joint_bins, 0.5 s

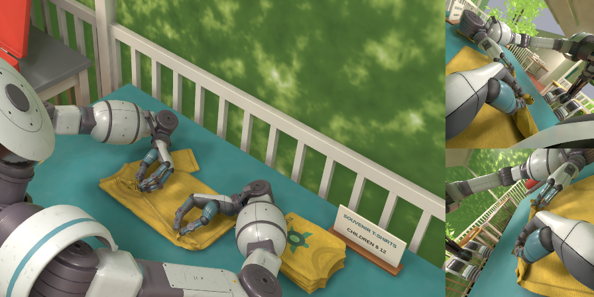R joints 81 29 -72 69 133 -100 -26, 572 -60 42, -95 -1 -32, 0 100 -1, 0, tips 23 50 152, 30 70 154, 6 68 153. L joints 87 31 -81 58 142 -109 -40, 612 158 51, -95 -1 -32, 2 100 -9, 0, tips 23 -50 152, 29 -71 155, 6 -66 153. Torso joints 445. Base. Camera -318 -859 1414, 60 45 -66, 65 -76 6

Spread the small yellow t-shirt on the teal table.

128 126 128 124 129 126 127 0 128 128 128 128 128 128 128 128 128 128 124 128 120 128 124 126 0 128 128 128 128 128 128 128 128 128 128 128 128 128
